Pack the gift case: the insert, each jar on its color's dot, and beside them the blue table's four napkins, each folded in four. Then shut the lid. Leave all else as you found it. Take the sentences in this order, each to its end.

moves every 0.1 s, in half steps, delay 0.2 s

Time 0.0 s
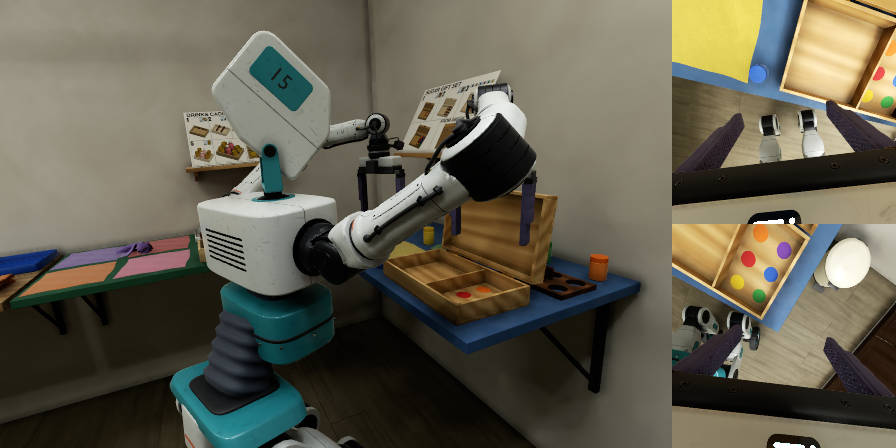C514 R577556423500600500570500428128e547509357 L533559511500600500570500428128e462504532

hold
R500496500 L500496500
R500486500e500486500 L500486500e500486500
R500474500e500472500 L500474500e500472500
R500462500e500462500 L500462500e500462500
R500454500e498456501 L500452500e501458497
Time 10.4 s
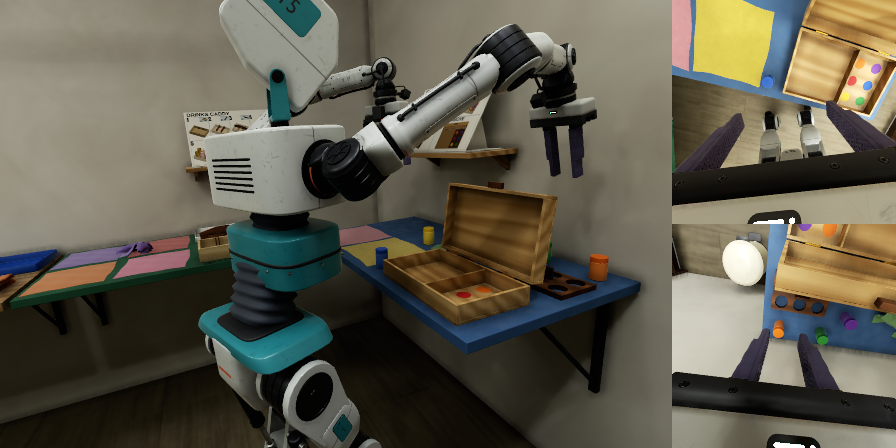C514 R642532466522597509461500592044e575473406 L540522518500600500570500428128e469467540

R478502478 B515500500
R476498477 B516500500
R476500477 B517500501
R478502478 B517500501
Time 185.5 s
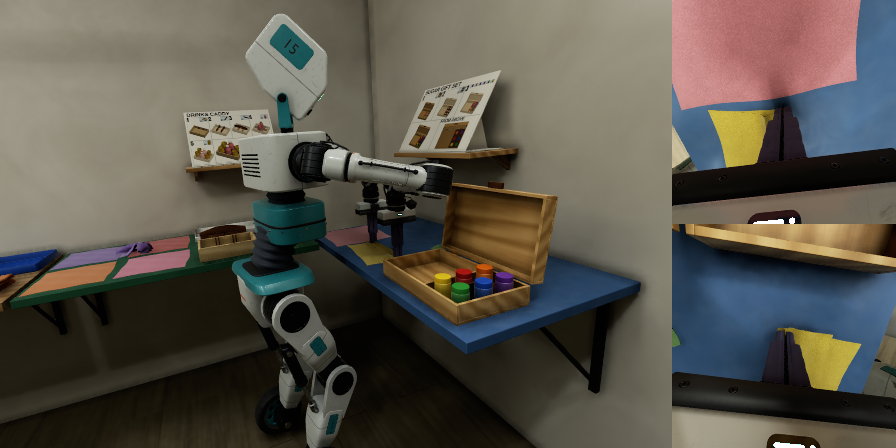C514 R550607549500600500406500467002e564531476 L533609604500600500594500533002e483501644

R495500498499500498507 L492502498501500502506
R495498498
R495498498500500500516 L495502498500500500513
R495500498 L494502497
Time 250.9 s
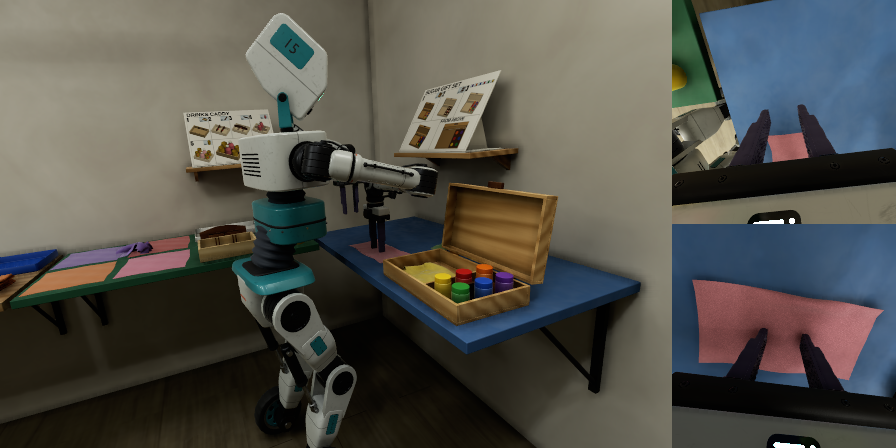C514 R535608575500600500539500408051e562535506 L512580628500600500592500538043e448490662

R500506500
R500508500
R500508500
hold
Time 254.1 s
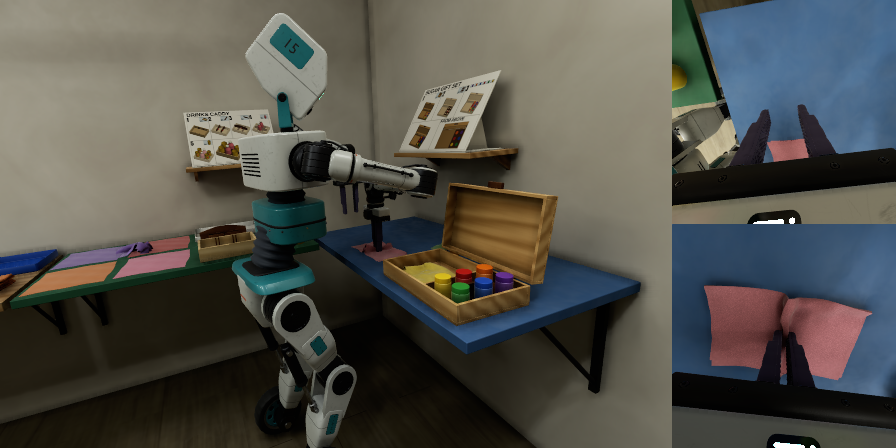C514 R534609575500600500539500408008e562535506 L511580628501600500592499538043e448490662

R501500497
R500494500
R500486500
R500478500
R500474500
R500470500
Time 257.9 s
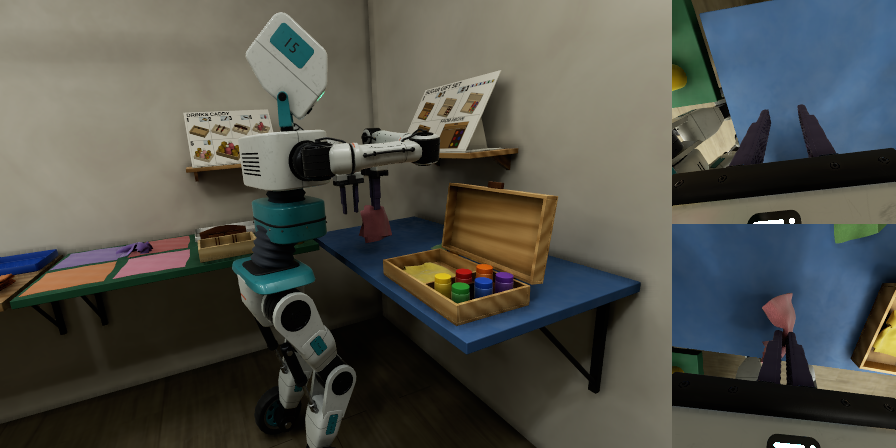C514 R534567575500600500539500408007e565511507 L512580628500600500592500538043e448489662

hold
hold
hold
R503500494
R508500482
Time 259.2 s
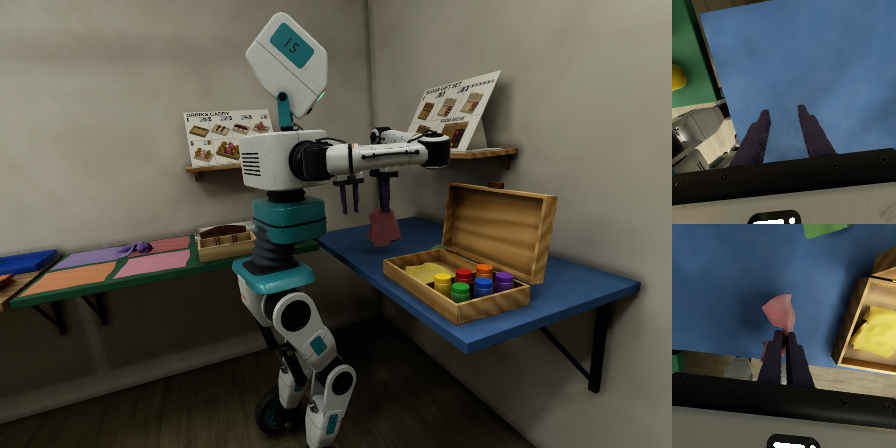C514 R542567558500600500537500407007e567512490 L512580628501600500592500538043e448489662

R525500442499502498500
R524502441499504498500
R524502441
R524504441
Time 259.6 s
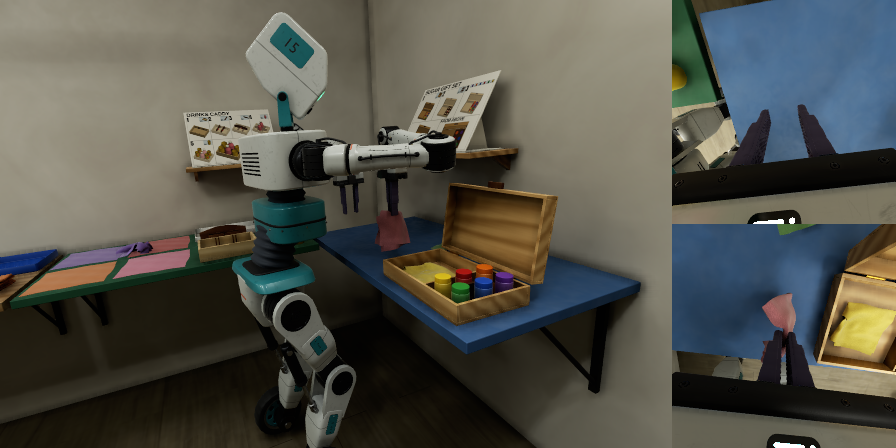C514 R547568545501600500536500407007e566513476 L512580628501600500592500538043e448489662

R524508441
R524510441
R522512442
R520512443
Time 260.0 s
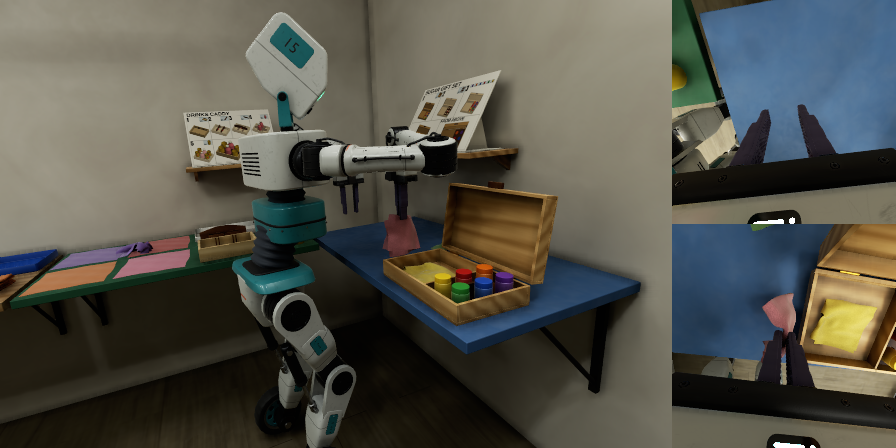C514 R553569532500600500535500406007e562514461 L512580628501600500592500538043e448489662

R517510449
R515510457
R512508468
R509506479
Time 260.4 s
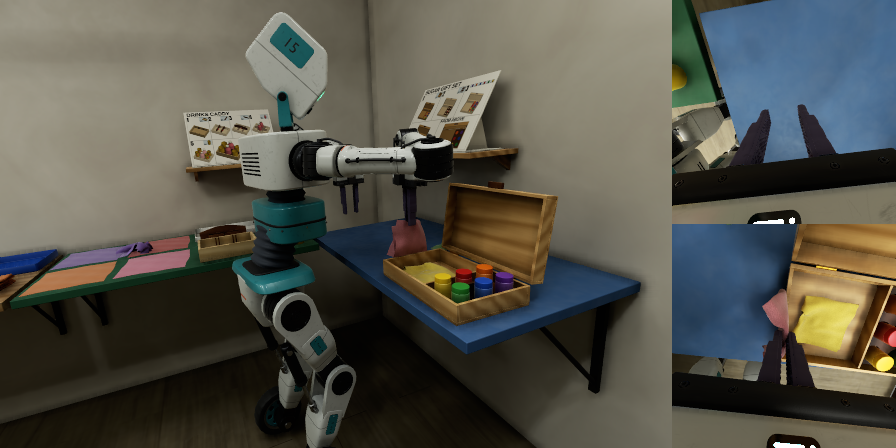C514 R557571521500600500535500406007e555515447 L512580628501600500592500538043e448489662

R506506485
R504510486
R506516483
R508520477
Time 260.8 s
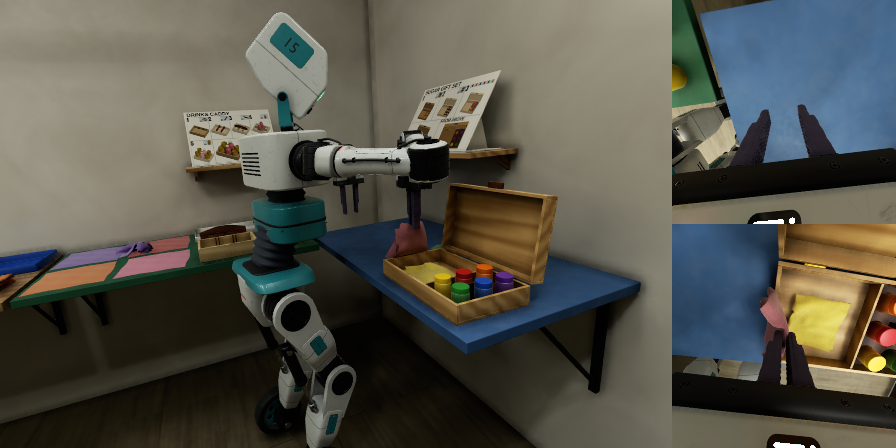C514 R559573516500600500535500406007e552515442 L512580628500600500592500538043e448489662

R509522475
R509520475
R510518474
R510518474
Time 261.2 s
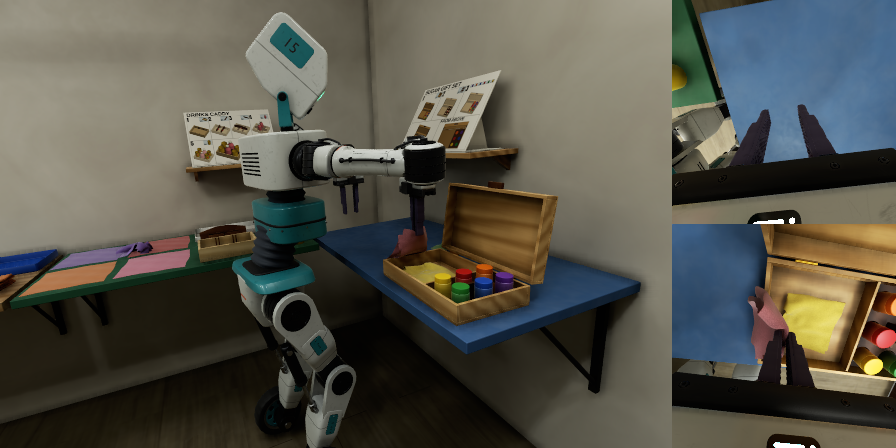C514 R560577511500600500535500406007e548516438 L512580628500600500592500538043e448489662

R509518472
R509516472
R512514473
R511516471
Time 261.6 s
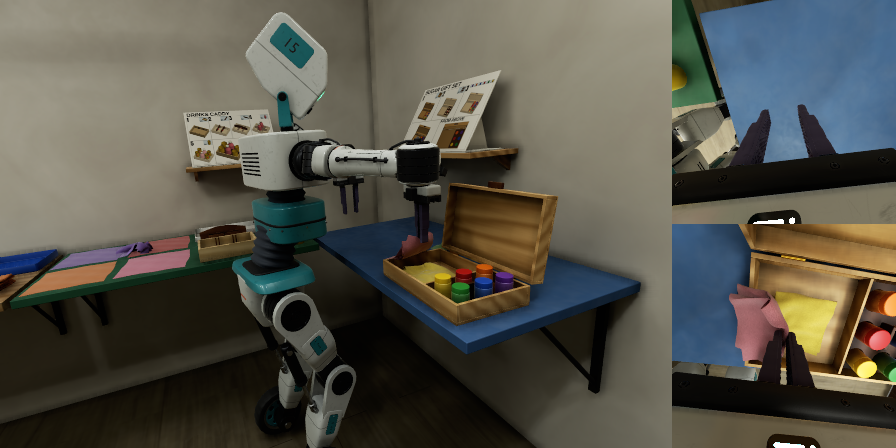C514 R563581505500600500535500406007e544516433 L512580628500600500592500538043e448489662

R509516472
R510514474
R509512479
R505510484
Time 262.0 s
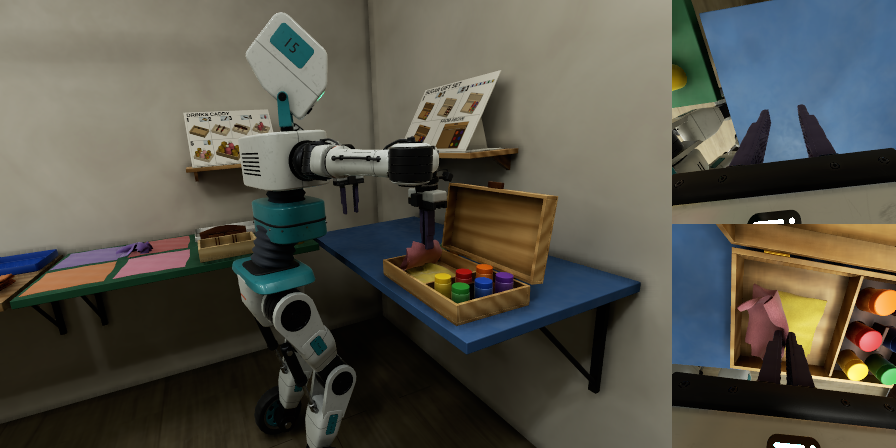C514 R565585499500600500535500406007e539515429 L512580628500600500592500538043e448489662

hold
hold
hold
hold
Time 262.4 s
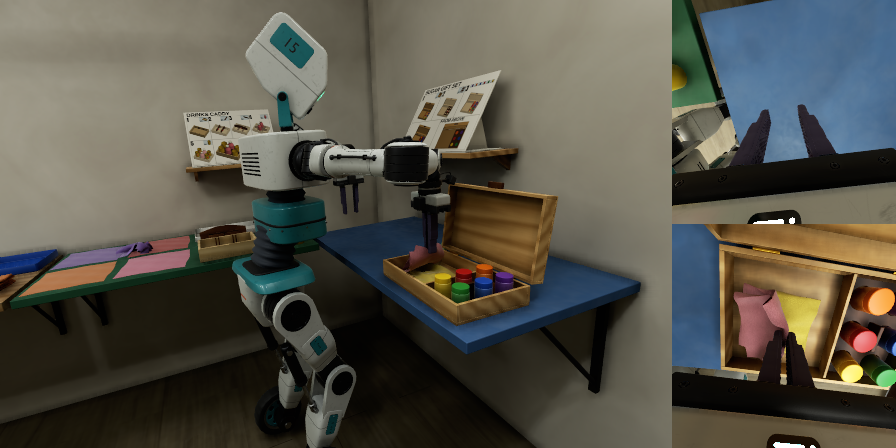C514 R566586496501600500535499406007e536514427 L512580628500600500592500538043e448489662

hold
R501500502
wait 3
R503502496
R502506492
R503512489
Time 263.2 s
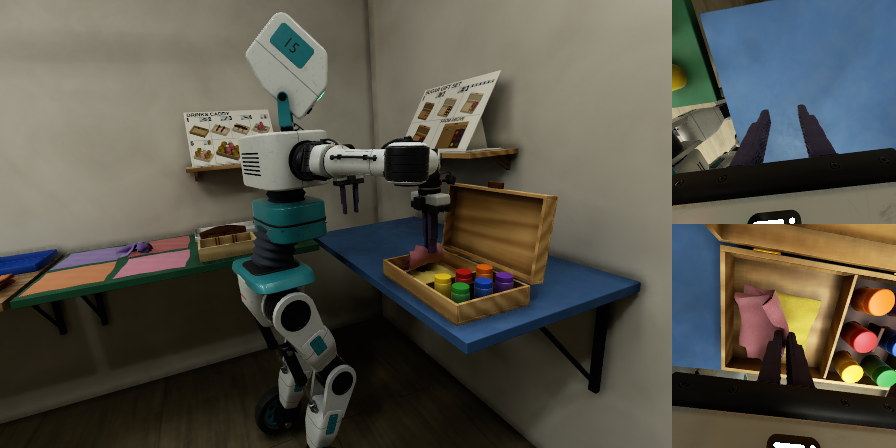C514 R566586496501600500535499406007e537514427 L512580628500600500592500538043e448489662

R506516485
R507518480
R508520477
R508522477
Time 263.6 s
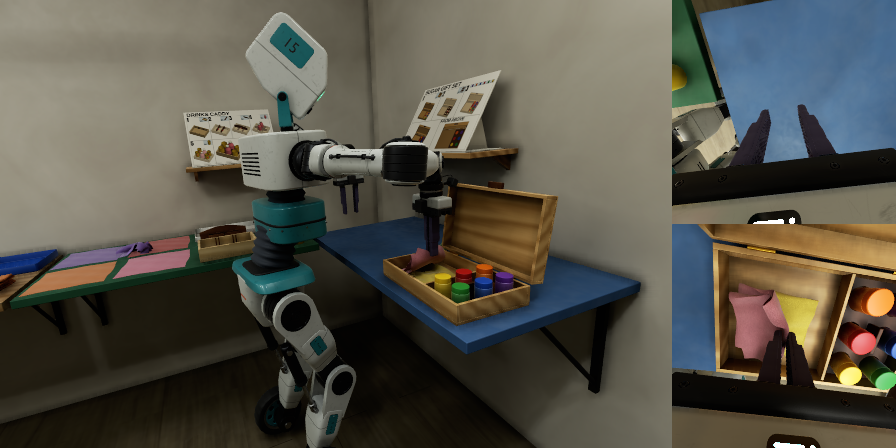C514 R567589494500600500535500406007e535514426 L512580628500600500592500538043e448489662

R509524479
R507528480
R506528485
R503526489
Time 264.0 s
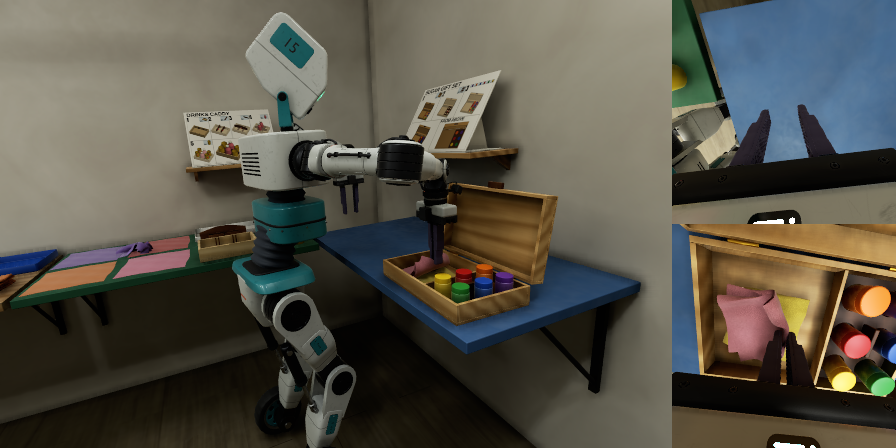C514 R569593489500600500535500406007e533514424 L512580628500600500592500538043e448489662

R503522489
R502516492
R503510496
R502506499
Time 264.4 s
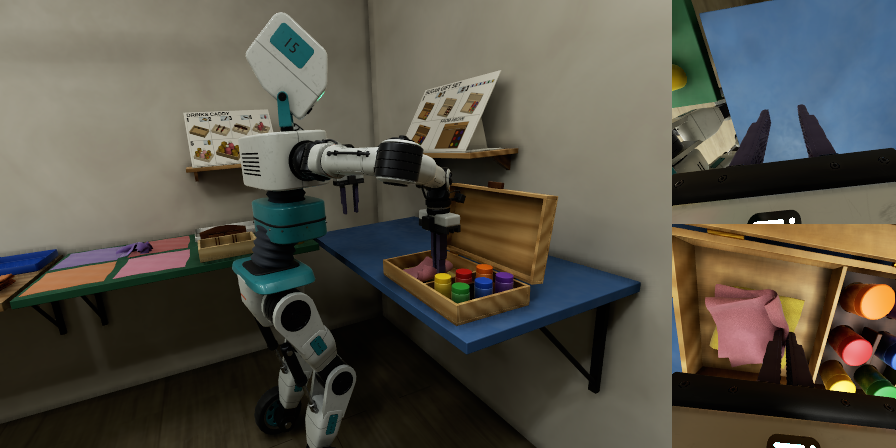C514 R570599486500600500535500406007e532514424 L512580628500600500592500538043e448489662

hold
hold
hold
R500500500500500500512
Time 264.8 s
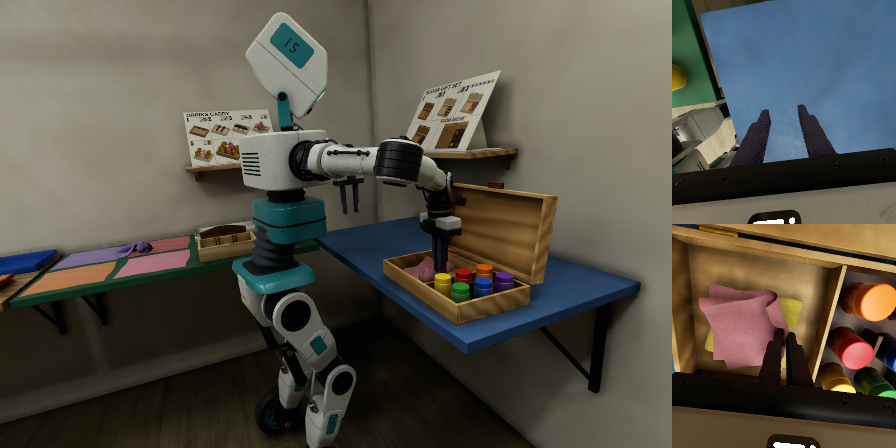C514 R570601486501600500535499406007e532514424 L512580628500600500592500538043e448489662

hold
hold
hold
hold
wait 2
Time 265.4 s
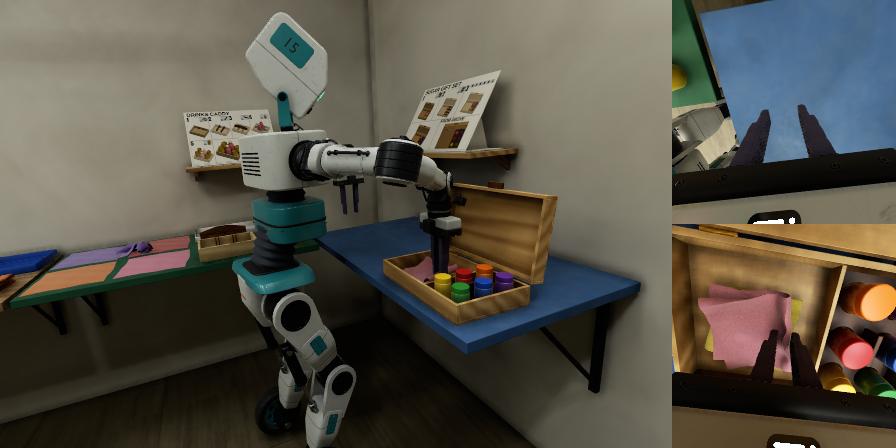C514 R570601486501600500535499406019e532514424 L512580628500600500592500538043e448489662

hold
R500500496
R500502491e493502495
R499502487e490502494
R500500484e488498491
R499498482e488496491
R499500482e489496492
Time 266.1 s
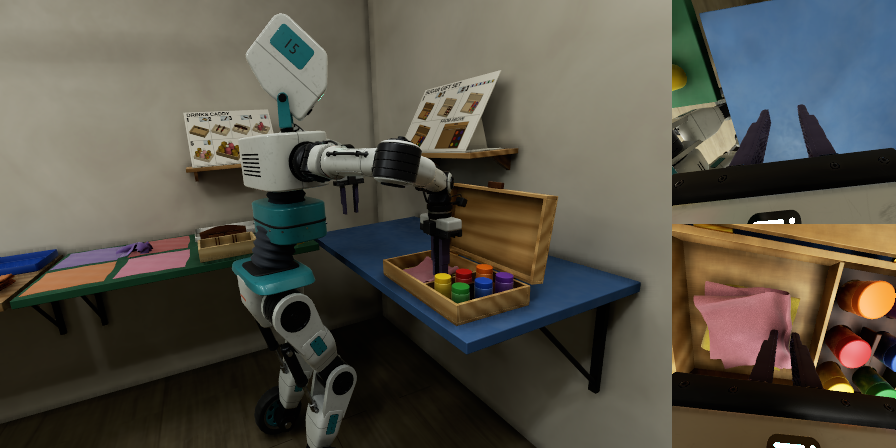C514 R570601484500600500535499406019e531514423 L512580628500600500592500538043e448490662

R500500484e489496492
R501498486e492498493
R500492488
R501482493
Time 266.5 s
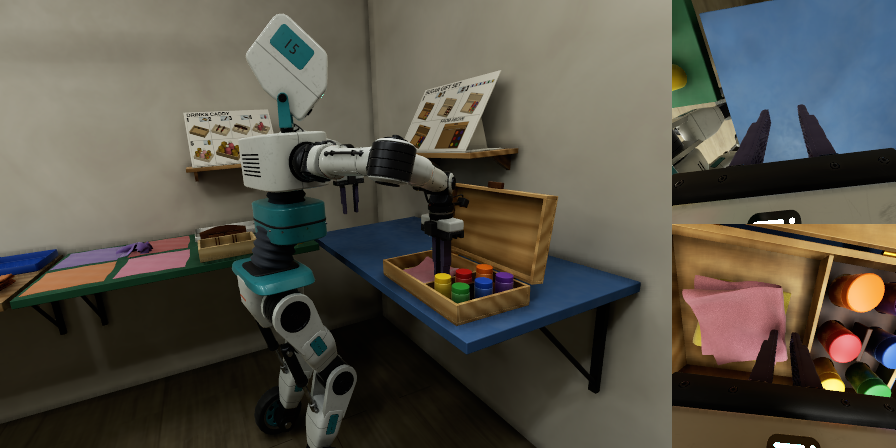C514 R570601480501600500535499406019e528513421 L512580628501600500592500538043e448490662

R502466499
R504450507
R505438518
R502434531
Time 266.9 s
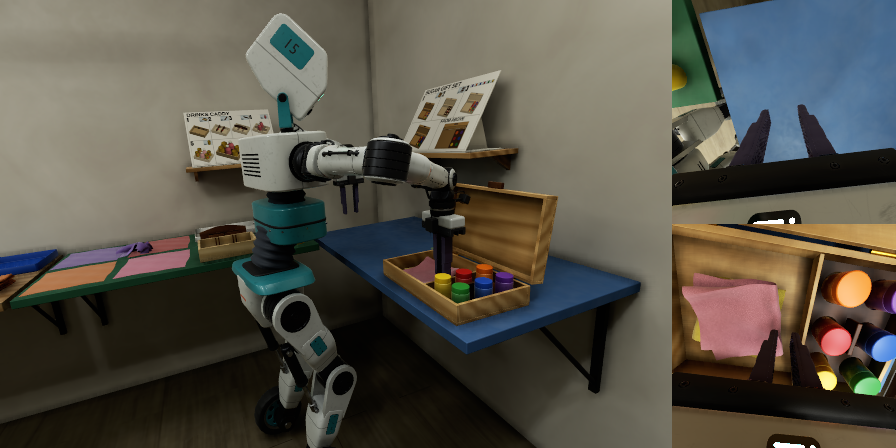C514 R570597479501600500535500406019e526512420 L512580628500600500592500538043e448490662

R492438546
R482448558
R484464548
R492484523
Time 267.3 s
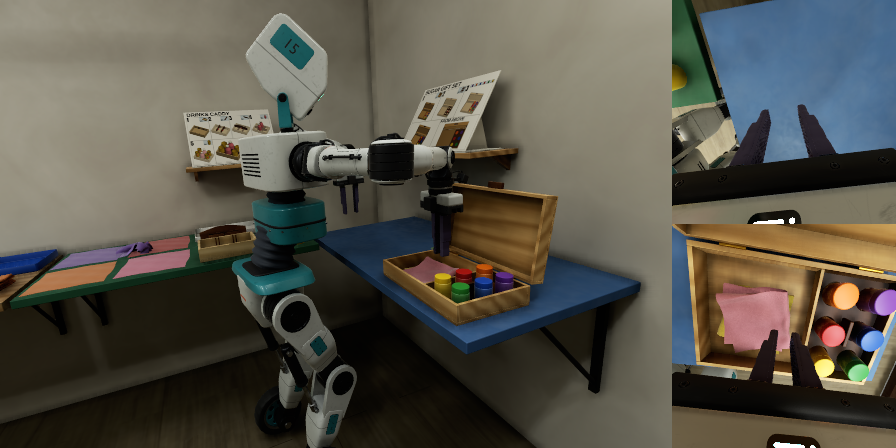C514 R570583485501600500535499406019e529513422 L512580628500600500592500538043e448490662

hold
hold
hold
hold
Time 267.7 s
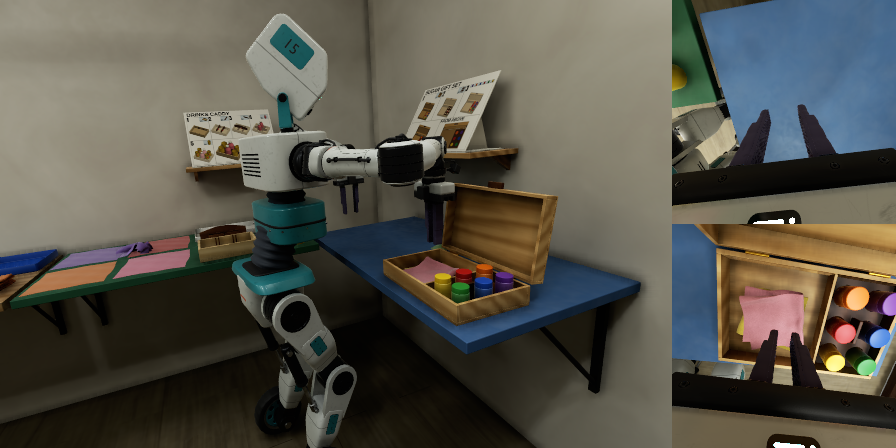C514 R568578492501600499535499406019e533514425 L512580628500600500592500538043e448490662

hold
B500500492
B500500477
L502500499 B500500461
B500500448
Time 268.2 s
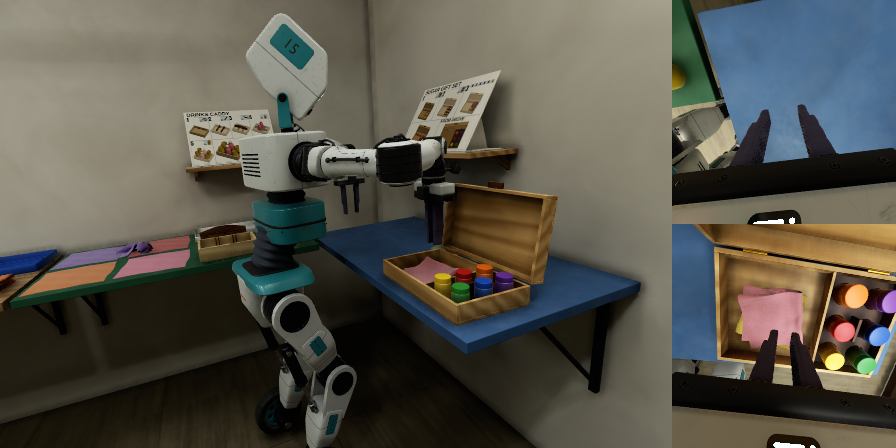C514 R567578490501600500533499406019e533514424 L513580627501600500593500537043e449490662

R499500498 B500500439
R499500498 L501500497 B500500433
R499500498500502500500 B500500431
B500500433
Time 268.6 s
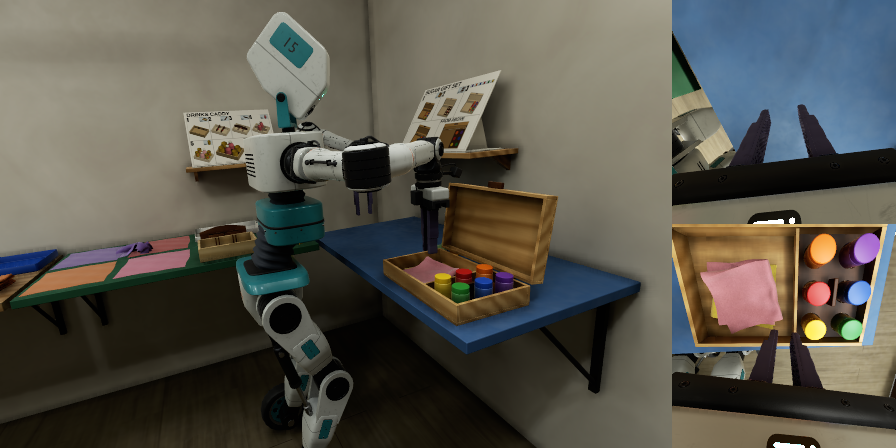C514 R558578470501600499517499401019e515513413 L528580615500600500598500521043e468490660

B500500440
B500500450
L499500503 B500500463
R501500502 B500500479
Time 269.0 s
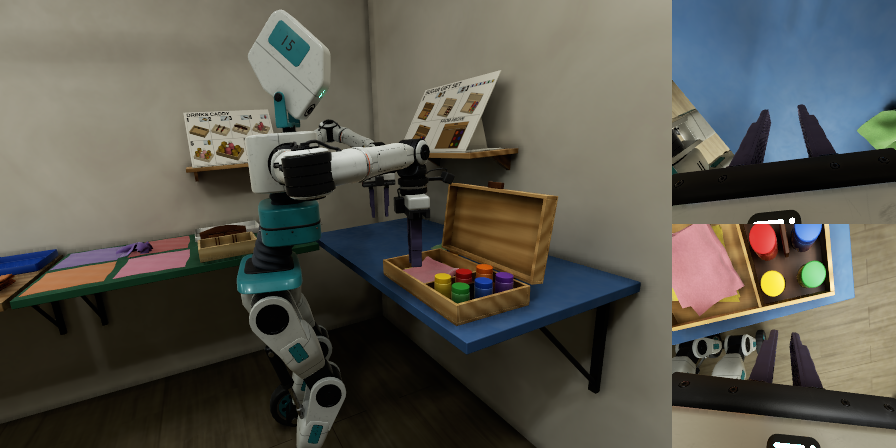C514 R543578450501600500497500400019e489513401 L542580597500600500600500502043e494490653

hold
R502500503 L499500503
R501500502
hold
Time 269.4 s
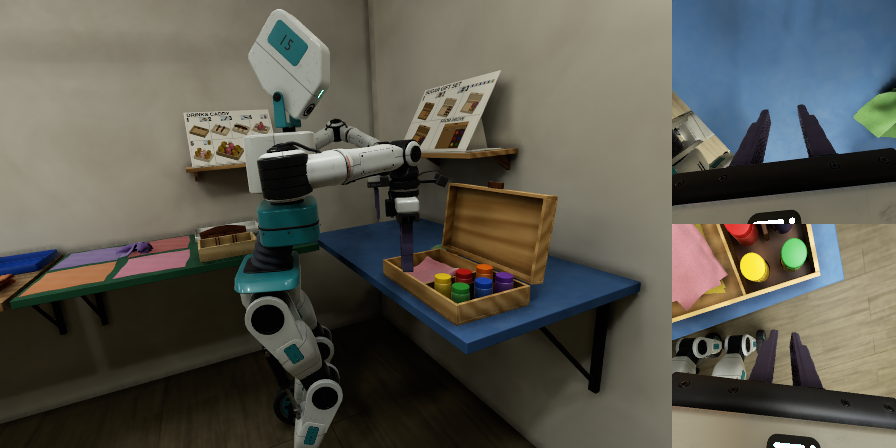C514 R539578445500600500491500400019e479513399 L545580592500600500600500496043e502490650

hold
R500500500 L507506496
L516512491
L526520485
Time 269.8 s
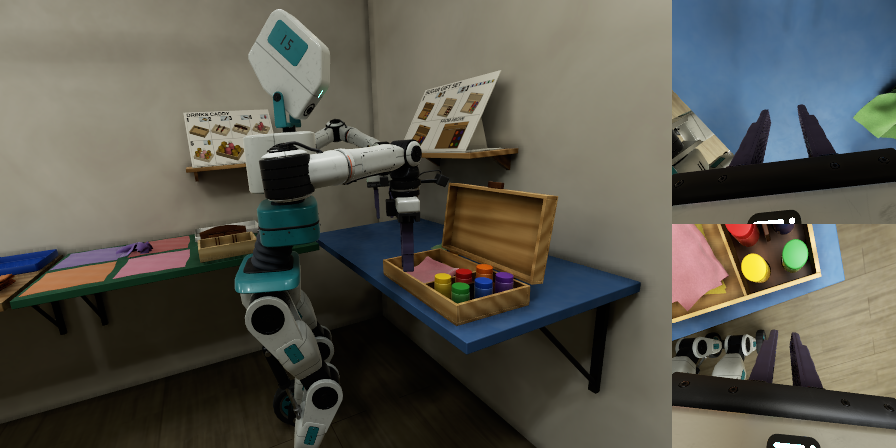C514 R539578445500600499492499400019e480514399 L545580593501600500600499496043e502490650

L533526481
L541532475
L548536471
L552538471
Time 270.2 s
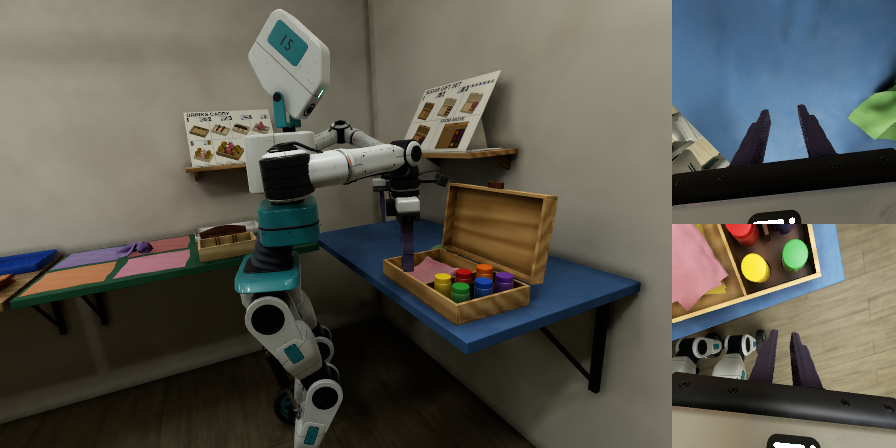C514 R539578445500600499491499400019e480514399 L551585589500600500600500496043e507492646

L552540471
L552540471
L552538471
L554534470
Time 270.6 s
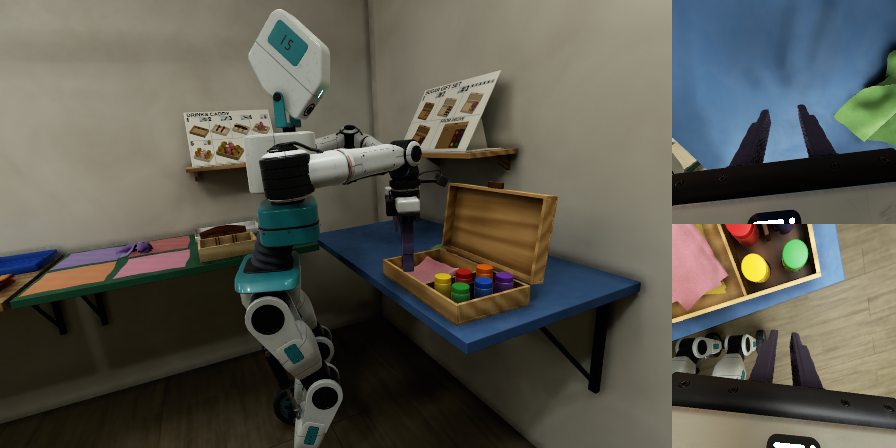C514 R539578445500600499491499400019e480514399 L563594583500600500600500496043e516498637

L555530471
L559524474
L563520474
L566516474
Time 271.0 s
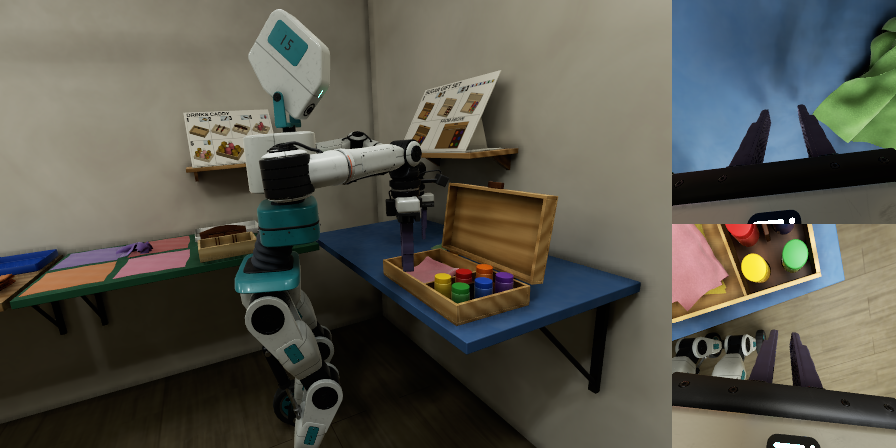C514 R539578445500600499491499400019e480514399 L575601576500600500600500496043e523505626

L566514479
L560510485
L549508489
L531508494
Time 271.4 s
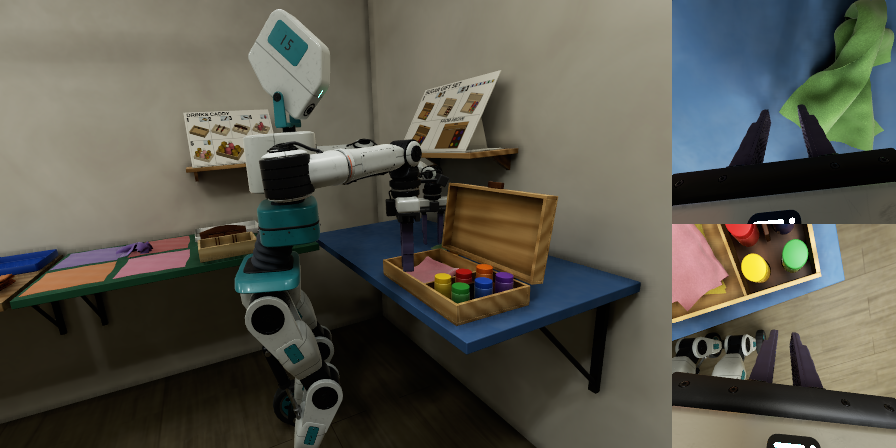C514 R539578445500600499491499400019e480514399 L589604571500600500600500496043e528513612

L517512497
hold
L502502499500500500500
hold
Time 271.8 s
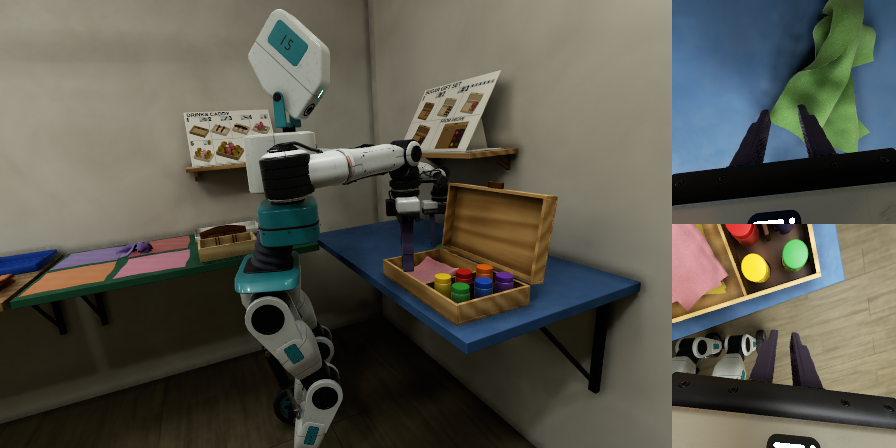C514 R539578445500600499492499400019e480514399 L595607570500600500600500496043e530518602

L500500500
hold
L501504502
L500506500
L500508500
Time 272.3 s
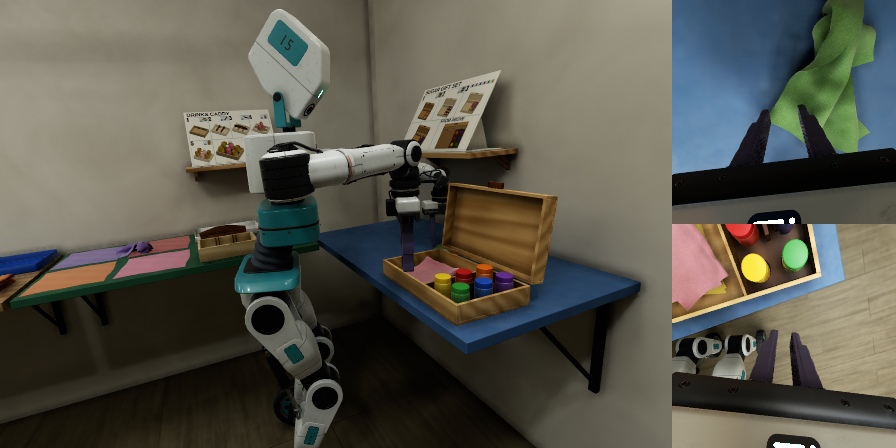C514 R539578445500600499491499400019e480514399 L595607570500600500600500496043e530519602

L500506500
L500506500
L500506500
L500506500500500500497
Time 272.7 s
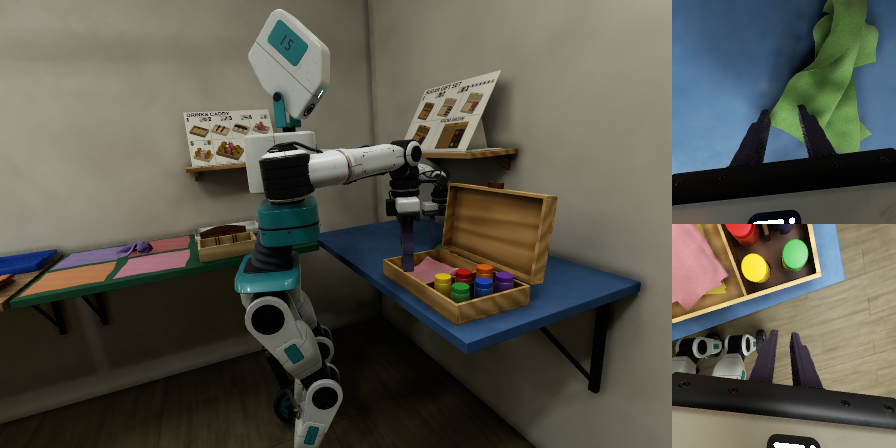C514 R539578445500600499491499400019e480514399 L595608570500600500600500496043e530520602

L500506500500500500509
L500508500
hold
hold
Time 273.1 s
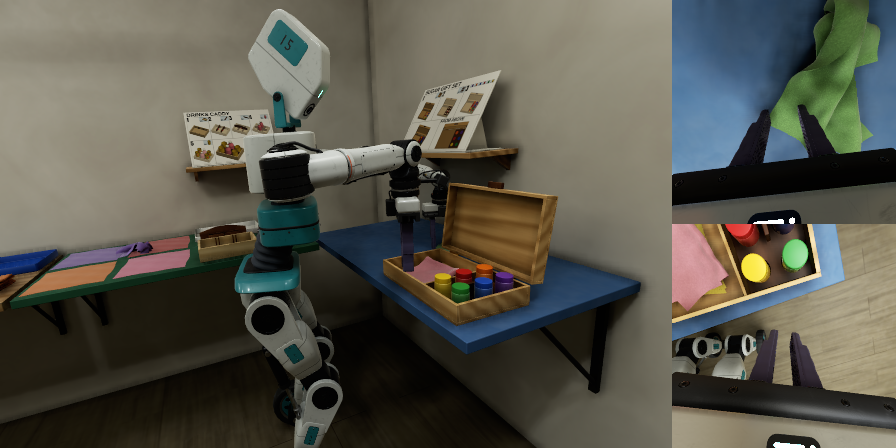C514 R539578445500600499491499400019e480514399 L595609570500600500600500496040e530520601

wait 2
L500508500500500500495
hold
L498508501500500500494
hold
L500506500500500500497
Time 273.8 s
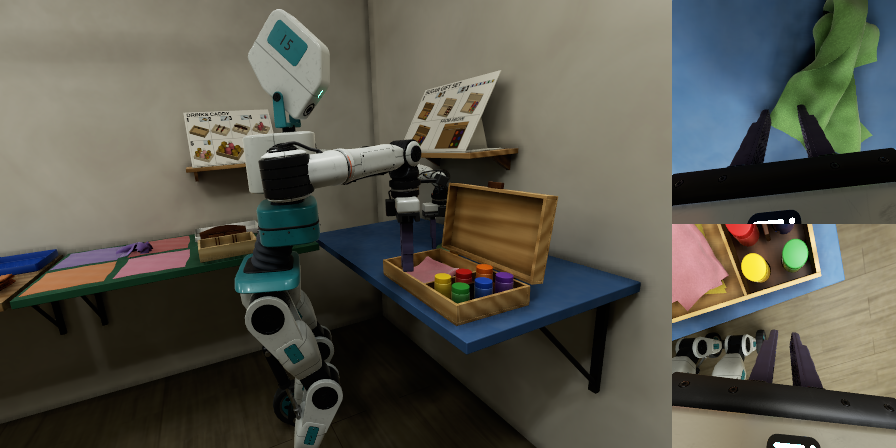C514 R539578445500600499491499400019e480514399 L595609570500600500600500496042e530521601

hold
L500508500500500500495
hold
L498508501500500500496
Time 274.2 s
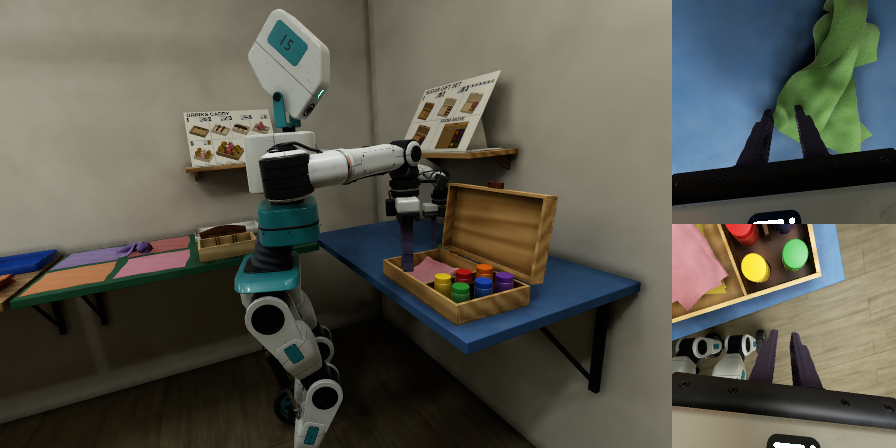C514 R539578445500600499491499400019e480514399 L595609570500600500600500496033e530520601

hold
L500506500500500500496
hold
L498508501501500502496
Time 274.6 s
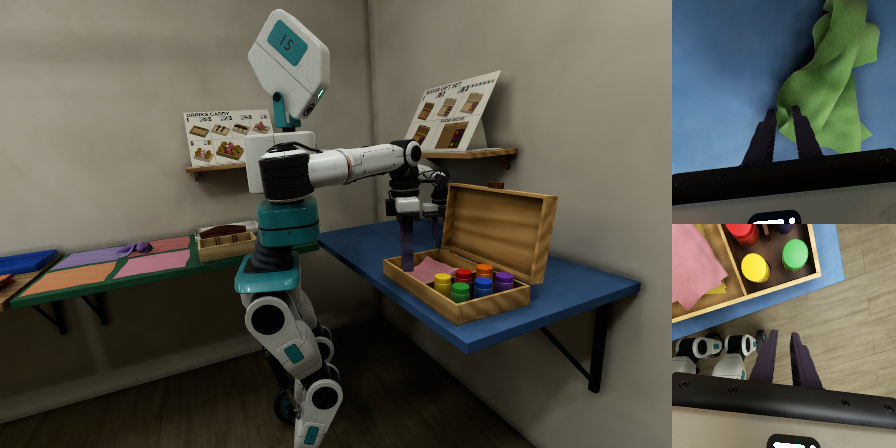C514 R539578445500600499491499400019e480514399 L595609570500600500600500496025e530520601

hold
L498506501500500500495
hold
L500508500500500500494
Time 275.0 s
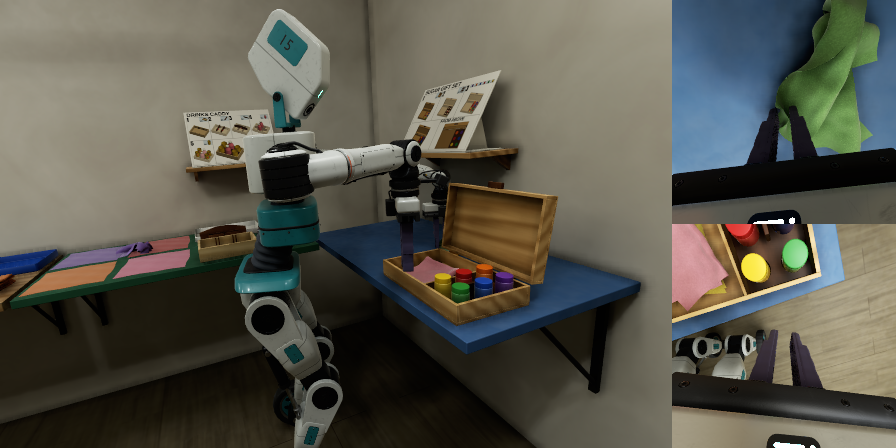C514 R539578445500600499491499400019e480514399 L595609570500600500600500496017e530521601

L500508500500500500494
L498508501500500500495
hold
hold
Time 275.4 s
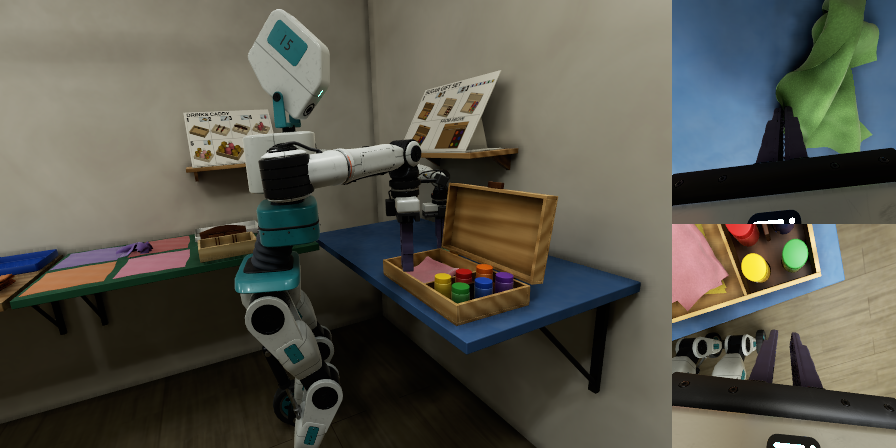C514 R539578445500600499491499400019e480514399 L595609570500600500600500496004e530520601

L498506501501500502500
hold
L498508501
hold
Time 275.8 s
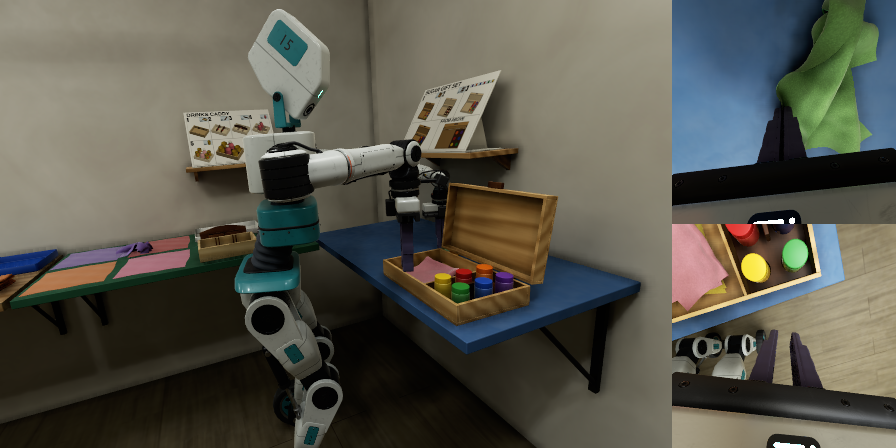C514 R539578445500600499491499400019e480514399 L595609570500600500600500496002e530520601

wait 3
L497498502
L495490503
L486482508500502500500
L472480511500506500500
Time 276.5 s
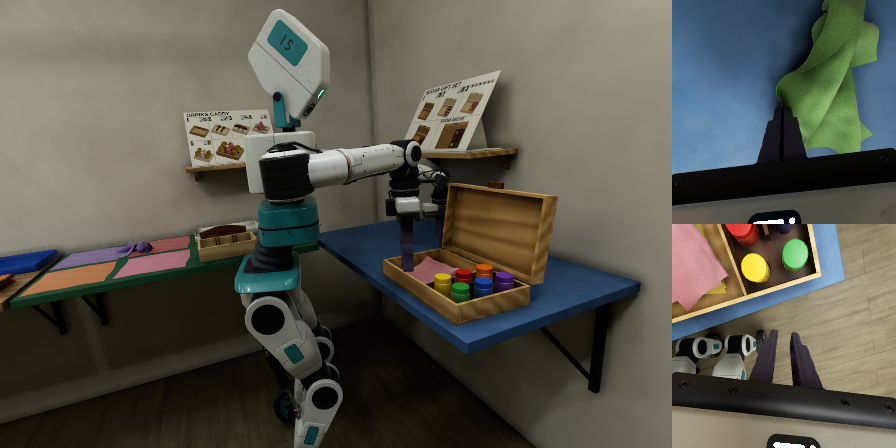C514 R539578445500600499491499400019e480514399 L595609570500600500600500496002e530520601

L457484517500510500500
L444488522499512503500
L439490525499514503500
L437492526499514503500
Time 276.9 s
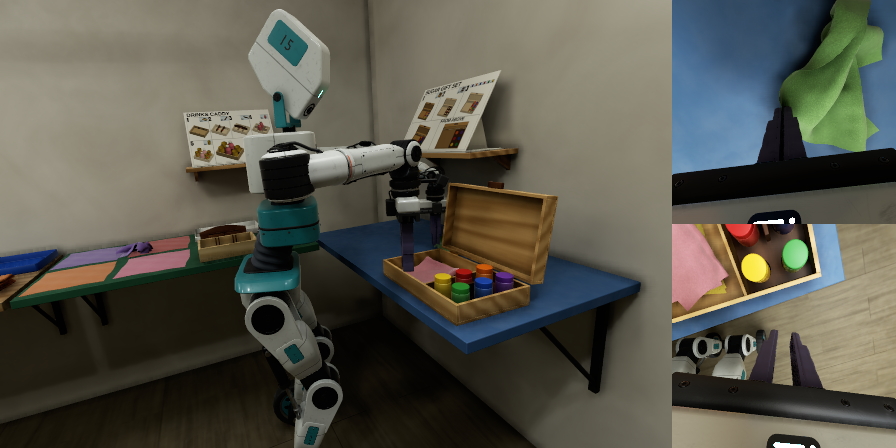C514 R539578445500600499491499400019e480514399 L589605573501600500600499491002e528514611

L437494526501516502500
L437496526501516502500
L437496526501516502500
L437496526499518503500
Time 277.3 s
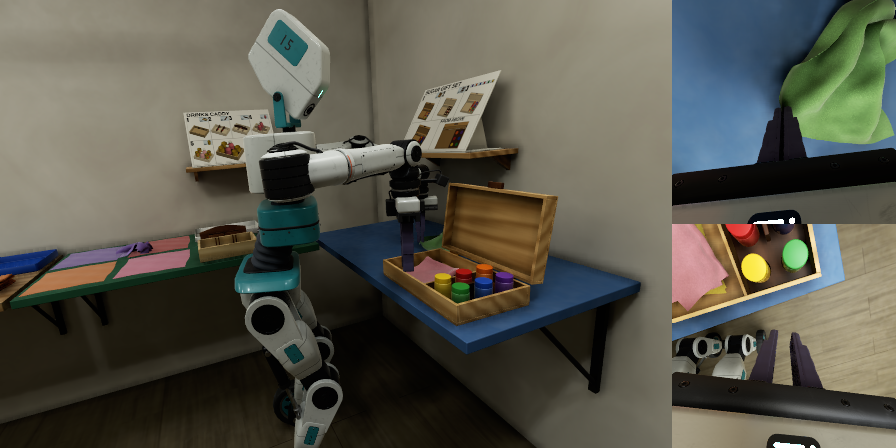C514 R539578445500600499491499400019e480514399 L575603578500600500598500480002e524508626

L437498526499518503500
L439498525500516500500e471482542
L439498525500516500500e470480537
L439498525501516502500e469486538
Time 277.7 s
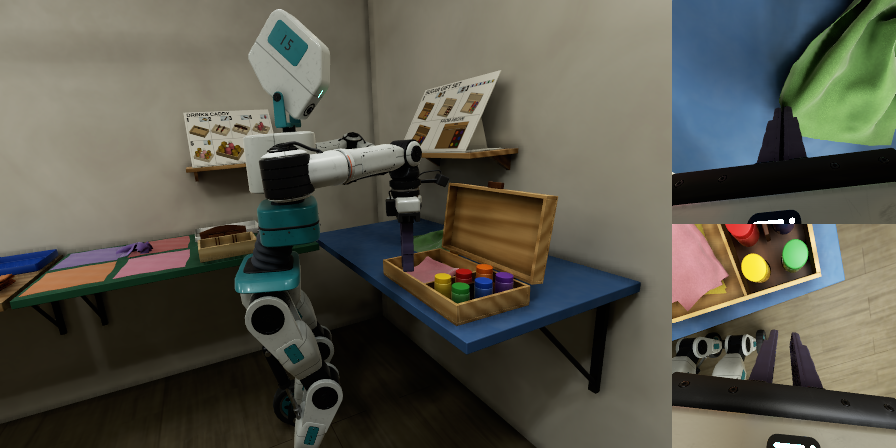C514 R539578445500600499491499400019e480514399 L561602584500600500595500468002e517505637

L437498526501518502500
L439498525501518502500
L447498523501514502500
L457498517501512502500
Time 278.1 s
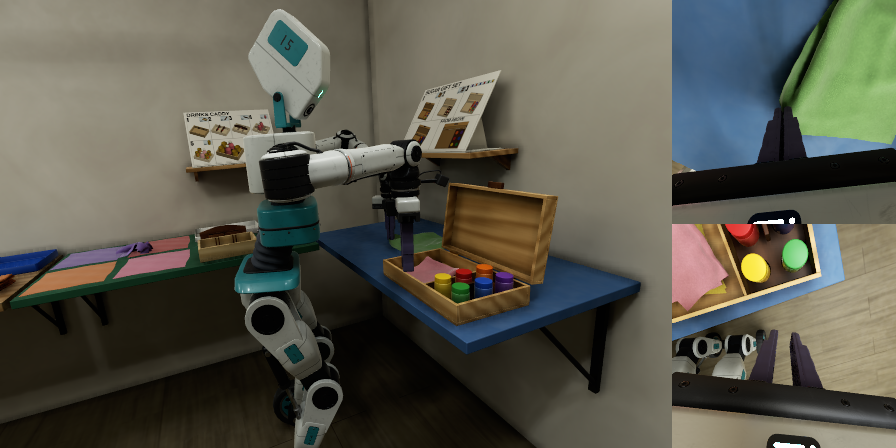C514 R539578445500600499491499400019e480514399 L548602589501600500590499456002e510502646

L468498513499508503500
L476500511501506502500
L487500505500504500500
hold
